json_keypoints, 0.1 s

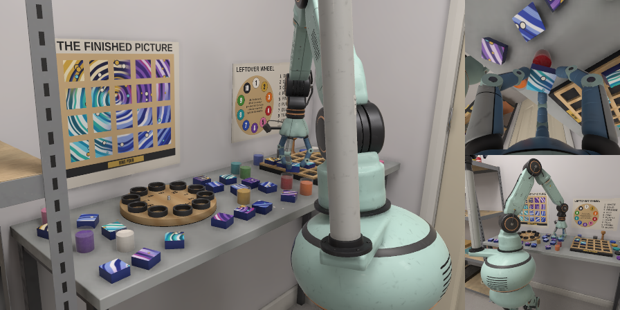R 239 -324 936, 0 2 -100, 13 -99 -2, 48, tips 0 -31 147, 29 17 147, -28 16 147. Base. Camera -272 890 1297, 50 -83 -25, -85 -52 2
{"arm": {"points": [239.5, -326.8, 1055.9, 235.0, -290.3, 936.7, 243.9, -358.1, 935.3], "thumb": [0.0, -31.3, 146.7], "index": [28.6, 16.7, 146.6], "middle": [-27.9, 16.0, 146.6]}, "base": [0.0, 0.0, 0.000]}

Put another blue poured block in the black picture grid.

{"arm": {"points": [229.4, -387.7, 1056.0, 230.9, -360.0, 936.2, 227.5, -413.3, 935.8], "thumb": [0.0, -25.7, 144.9], "index": [21.4, 12.2, 144.7], "middle": [-21.1, 12.7, 144.6]}}
